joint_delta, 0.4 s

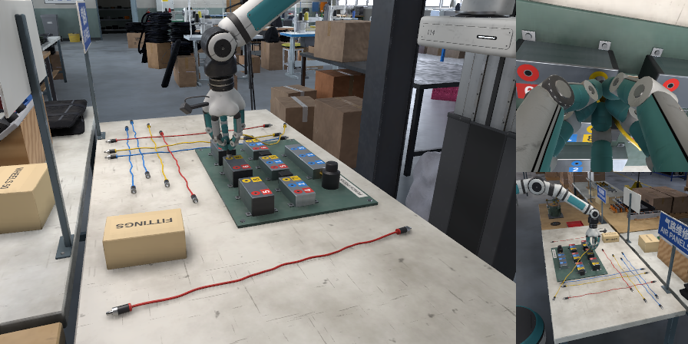R joints 4 77 48 -8 60 135, 741 -82 99, -9 -12 -99, -70 -70 14, 7, tips 0 -12 147, 12 -4 148, 7 8 147, -7 9 147, -12 -4 148. Torso joints 859. Base. Camera 1000 887 437, -31 -87 -39, -94 33 0

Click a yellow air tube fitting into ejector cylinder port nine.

R500518496508492496494t500501499i498501499m491500498r505498498l502501499 T499 B500500500
